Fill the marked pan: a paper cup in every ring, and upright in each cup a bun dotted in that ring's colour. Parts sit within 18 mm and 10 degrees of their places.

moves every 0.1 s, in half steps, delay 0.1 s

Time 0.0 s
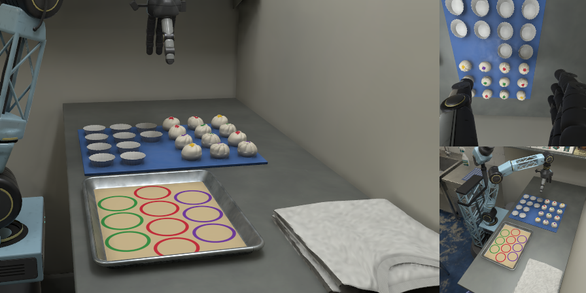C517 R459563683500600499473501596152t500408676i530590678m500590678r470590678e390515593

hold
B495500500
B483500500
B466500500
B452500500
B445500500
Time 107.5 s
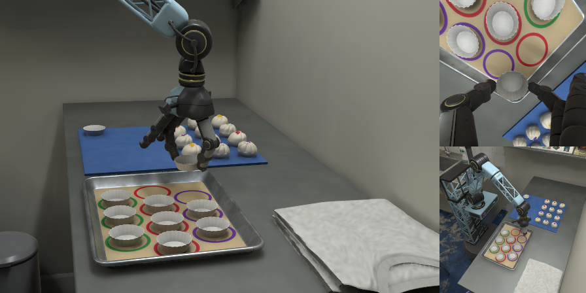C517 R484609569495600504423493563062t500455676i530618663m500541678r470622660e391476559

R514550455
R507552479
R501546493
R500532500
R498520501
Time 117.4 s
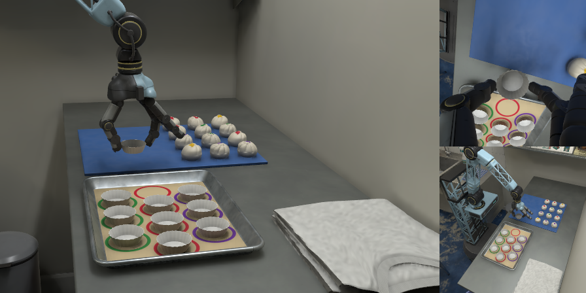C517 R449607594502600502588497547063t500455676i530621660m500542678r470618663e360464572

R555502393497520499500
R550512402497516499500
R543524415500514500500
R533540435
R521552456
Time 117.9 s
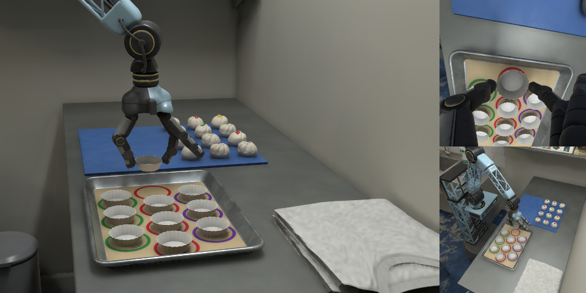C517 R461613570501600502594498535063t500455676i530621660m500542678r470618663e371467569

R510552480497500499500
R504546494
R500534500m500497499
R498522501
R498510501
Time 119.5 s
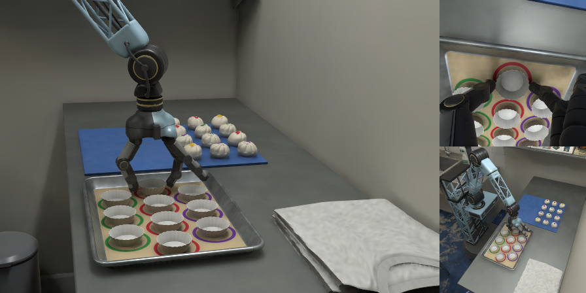C517 R462621568502600501594498535066t500453676i530621660m500543678r470618663e378470569

R509436518
R522422536500502500500t500502500i500503497m500498500r500507494
R540434563500510500500t500502500m500498500r500506495
R552462584500518500500i500501499r500504497
R561486597500522500500t500502500i500503497r500502498
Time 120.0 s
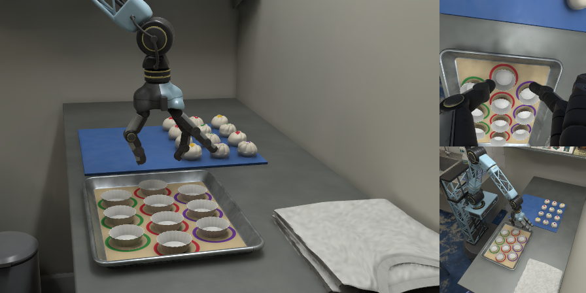C517 R469606580502600501596498529067t500453676i530621660m500543678r470623658e374469572

R563496601500526500500i500503498m500498500r500500499
R562500599502530499500i500504496m500499500r500502498
R560502600502534499500i500503497r500504496
R560500600502534499500r500505496
R562500599502534499500r500505496
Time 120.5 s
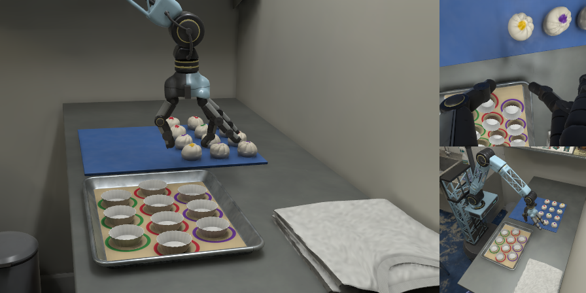C517 R484606605502600500600498502064t500454676i530624657m500542678r470622660e387475584

R562500599502532499500
R562502599502528499500r500501499
R556504593502524499500
R551508582502520499500
R538510559501512497500
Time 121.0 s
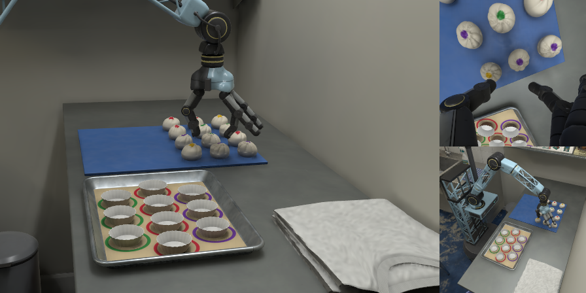C517 R500607630501600500597498477064t500454676i530624657m500542678r470624658e399485597

R523512538499506498500
R510508515
R504502503502502499500
hold
hold
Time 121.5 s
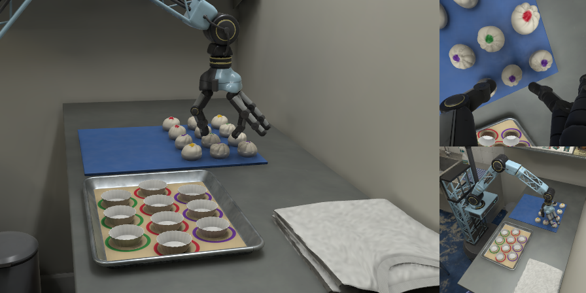C517 R502608633502600500597498475064t500454676i530624657m500542678r470624658e402488600

hold
R499512503
R500524504
R501540506
R502544504t500502500m500498500r500501499
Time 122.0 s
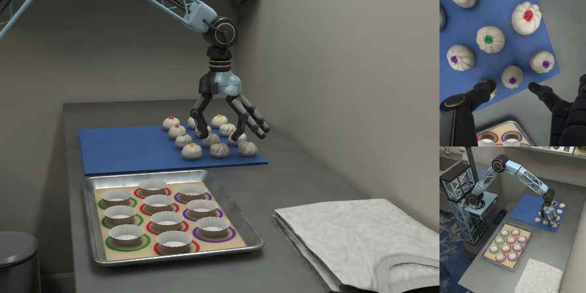C517 R502612634502600500597498475064t500454676i530624657m500542678r470624658e403490601

R501540502t500501500m500499500
R500532500t500504499i500498502m500495499r500499500
R500522500t500502500i500501500m500499500r500502498
R500514500t500501500
Rt500503500i500498502m500496500r500502498
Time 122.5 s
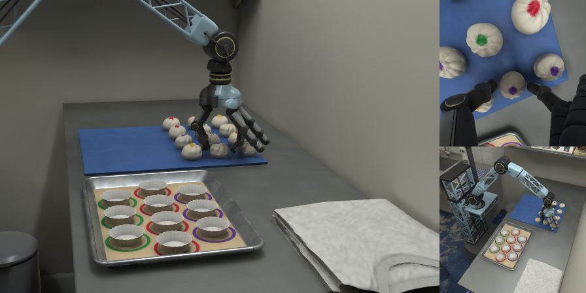C517 R502620635502600500597498475059t500457676i530625657m500540678r470621660e406492602

Rt500501500i500499500m500499500r500504497
Rt500502500m500498500r500503497
Rt500504500i500499501m500496500r500501499
Rt500503500i500504496m500497500r500502498
Rt500506500m500495500
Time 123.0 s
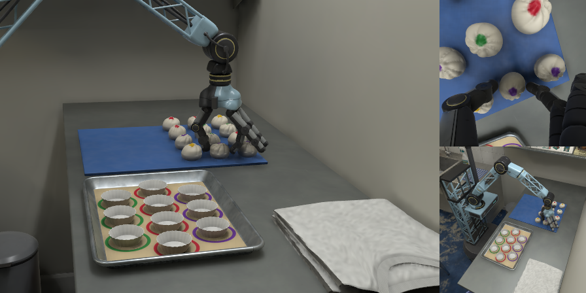C517 R502620635502600500597498475052t500460676i530620661m500535678r470623658e406492602

Rt500508500m500496500
Rt500505500m500496500
Rt500501499i500504496r500499501
Rt500501499i500501499m500494499r500494505
Rt500503499i500499500m500493499r500493506
R499490498i500499500m500494499r500492506
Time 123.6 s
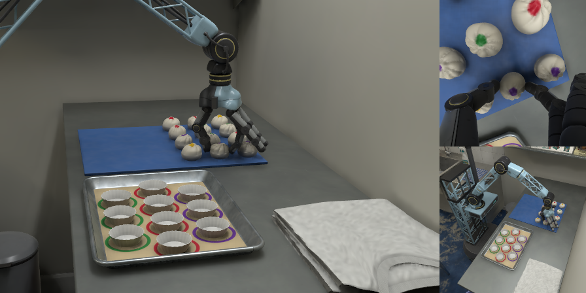C517 R502620635502600500597498475047t500463676i530618663m500533678r470621660e406492602

R499478498m500495499r500493506
R500456500i500503498m500496499r500494505
R500442500
R500440500i500504497r500501499
R497454499
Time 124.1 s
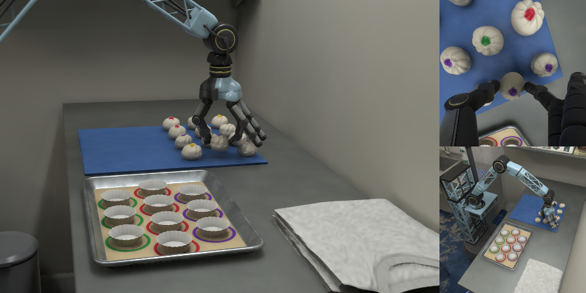C517 R502611635502600500597498475046t500463676i530615665m500532678r470613667e402489601

R500474500
R500490500r500499500
hold
Rr500497502
Rm500496499r500497502
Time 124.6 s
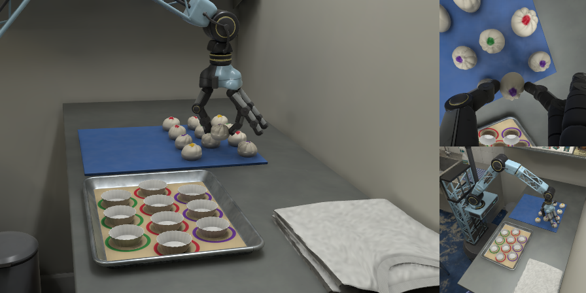C517 R502606635502600500597498475045t500464676i530617664m500532678r470613666e401488600

R498500492
R498498479
R498498450500502500500
R499498420500504500500
R497498397500506500500
R495498389500506500500
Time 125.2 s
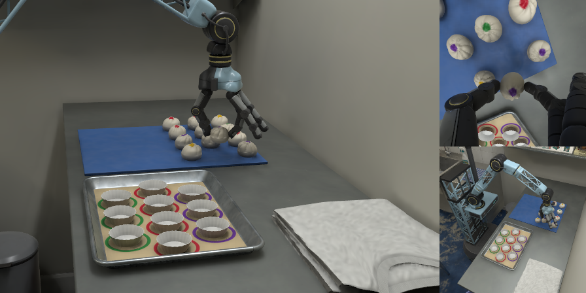C517 R502606623502600500596498473045t500464676i530617664m500532678r470611668e400485594

R496500386500506500500
R498500385500508500500
R498498385498508501500
R496498386498508501500
R497498388500510500500
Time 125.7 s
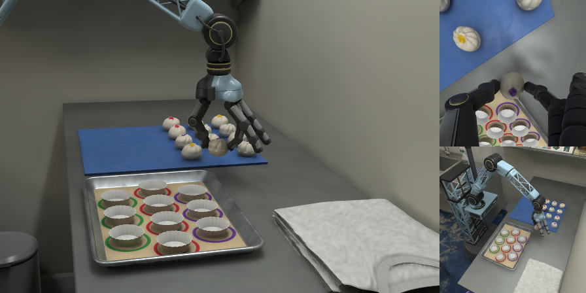C517 R501606594502600500594498467045t500464676i530617664m500532678r470611668e398481583

R496500386500510500500
R495500385498510501500
R496500386498510501500
R496498386498510501500
R496498386500508500500
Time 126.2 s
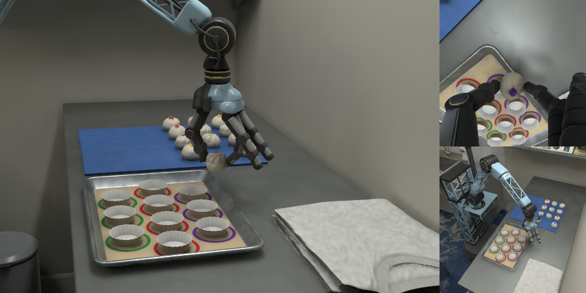C517 R500606566502600499591498459045t500464676i530617664m500532678r470611668e398480573

R496500386500508500500
R496500386499508498500
R497500388497508499500
R496500391498506501500
R497506397498504501500
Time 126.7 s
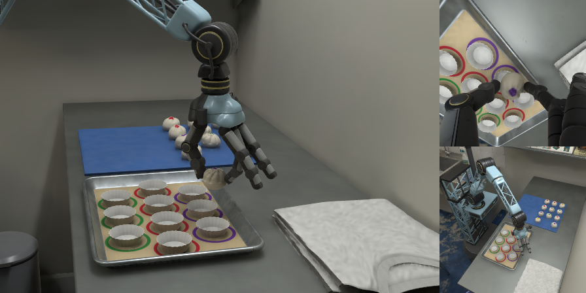C517 R500606537502600499588498453044t500464676i530617664m500532678r470611668e400481564

R496514406500504500500
R497526426
R499540447
R499548471
R499544489
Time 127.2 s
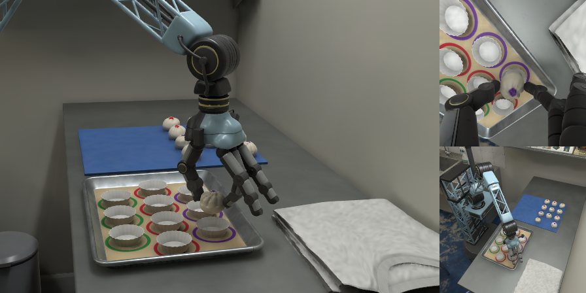C517 R499614518502600500587498451044t500464676i530617664m500532678r470611668e406486556

R499534498
R500524500
R500512500
R500504500
hold
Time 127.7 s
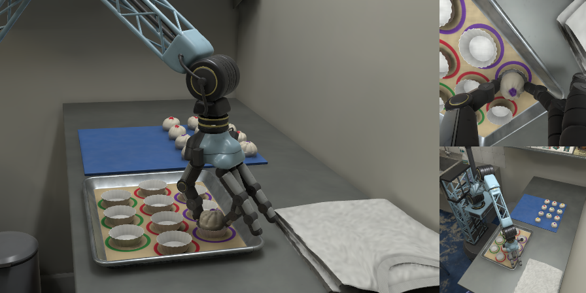C517 R499620517502600499587498451044t500464676i530617664m500532678r470611668e408487556

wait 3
R500502500t500502500m500498500
Rt500501500m500499500
Rt500499500m500501500
R500496500m500501500
R498482501
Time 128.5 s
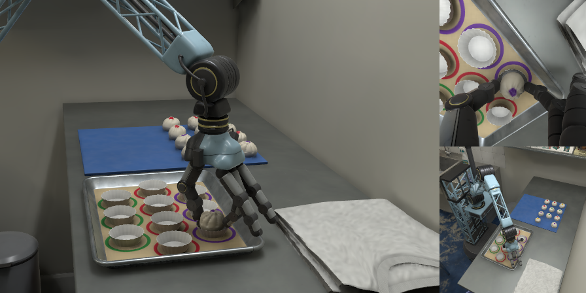C517 R499620517502600499587498451046t500463676i530617664m500532678r470611668e408487556

R500462504t500498500i500501499m500502500r500502498
R502440523t500495500i500505496m500506500r500508494
R507430550t500492500i500506495m500509500r500511492
R509446582500502500500i500505496m500508500
R512472603i500505496r500506495
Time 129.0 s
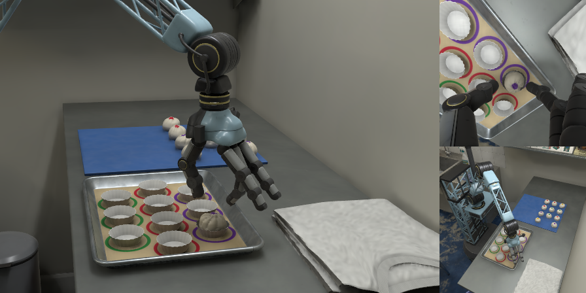C517 R500607526502600499587497450060t500457676i530621660m500540678r470620661e402483560

R513492614t500498500r500504497
R514498616i500503497
R512498616500502500500i500503497
R514500616
R513500614i500504496
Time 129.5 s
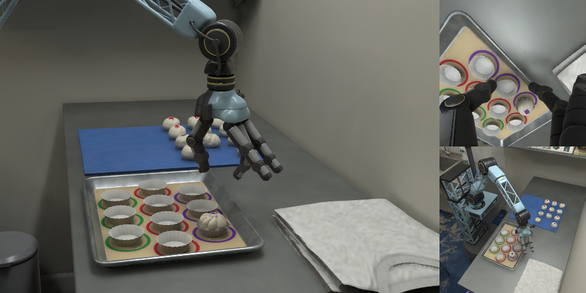C517 R503606555502600498586497449063t500456676i530622660m500542678r470624657e401482572

R513500614502502499500
R513500614
R514500616503502501500i500503497
R514500616501502502500
R514502616
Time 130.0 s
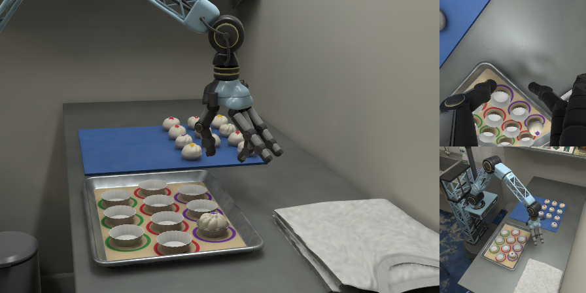C517 R506606584502600499585498448063t500456676i530621660m500542678r470624657e402484583

R511500615500502500500
R511500615502504499500
R513500614i500503497
R513500614
R513500614500502500500
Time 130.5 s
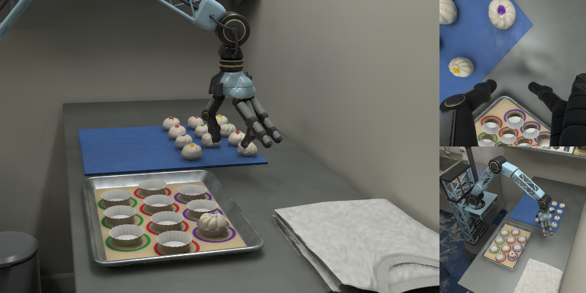C517 R510606613502600499584498446063t500456676i530620661m500542678r470624657e404488595

R513500614i500503497
R514500616
R511500615502502499500i500503497
R511500615i500503497
R512502612i500503497
